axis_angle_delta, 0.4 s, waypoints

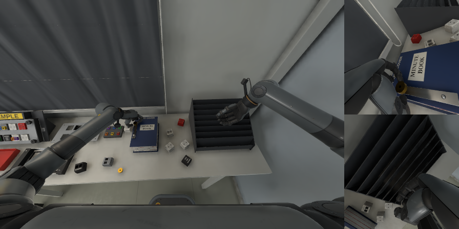R 500 -249 253, -3 87 -50, 2 -50 -87, 13, tips 17 32 123, 25 62 125, 6 61 125, -14 62 121. L 560 241 101, -2 -1 -100, -68 73 1, 17, tips 17 -23 108, 26 -67 109, 6 -45 64, -13 -41 57. Base. Head 0 50. Camera 126 0 722, 64 0 -77, 0 -100 0

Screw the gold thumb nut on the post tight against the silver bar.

right position: 0.0 0.0 0.0; rotation: -0.11 -0.96 -0.25 0.1; gripper: 1.4; thumb: 0.0 0.0 0.0; index: 0.0 0.0 0.0; middle: 0.0 0.0 0.0; ring: 0.0 0.0 0.0
left position: -0.1 0.3 0.1; rotation: 0.00 -0.01 1.00 50.2; gripper: 1.5; thumb: 0.0 0.0 0.0; index: 0.0 -0.1 0.0; middle: 0.0 0.1 0.9; ring: 0.0 0.1 0.8
base: 0.0 0.0 0.0
